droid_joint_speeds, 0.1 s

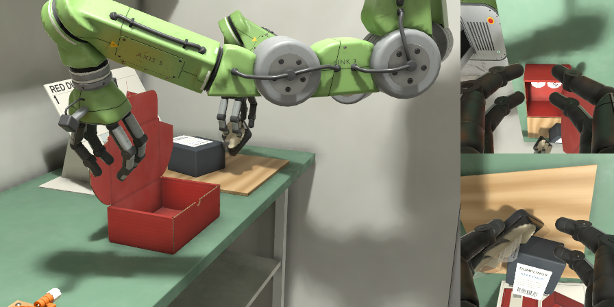R joints 5 -12 59 68 111 147 26, 489 -280 148, 4 -15 -99, 7 99 -14, 55, tips 18 -44 147, 18 28 145, -18 27 145, -18 -73 141. L joints 28 -10 83 37 125 164 -94, 465 311 212, 0 -31 -95, 100 0 0, 30, tips 18 23 146, 18 -23 147, -18 -23 147, -18 23 147. Torso joints 764. Base. Camera -68 1089 489, 37 -89 -27, -92 -39 1

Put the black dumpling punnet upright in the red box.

[-0.63, -0.20, 0.05, 0.23, -0.18, 0.23, 0.44, 0.56, -0.001, 0.082, -0.015, 0.000, -0.063, -0.013, 0.000, -0.078, -0.019, 0.000, 0.060, -0.019, 0.01, -0.16, 0.16, 0.03, -0.03, 0.04, -0.04, 0.77, 0.000, 0.000, 0.000, 0.000, 0.000, 0.000, 0.000, 0.000, 0.000, 0.000, 0.000, 0.000, 0.000, 0.000, 0.001, 0.01]
